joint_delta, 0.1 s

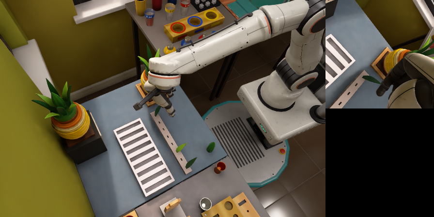R joints 4 20 90 -46 95 47, 579 -72 182, -29 33 -90, 14 -92 -38, 22, tips 22 36 176, 22 97 178, 9 62 105, -14 57 94, -30 56 84. Torso joints 461. Base. Camera 793 313 982, -22 -43 -88, -92 39 4

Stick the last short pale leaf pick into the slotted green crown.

R501508501516529565499t500500500i500500500m499500500r500499499l500500500
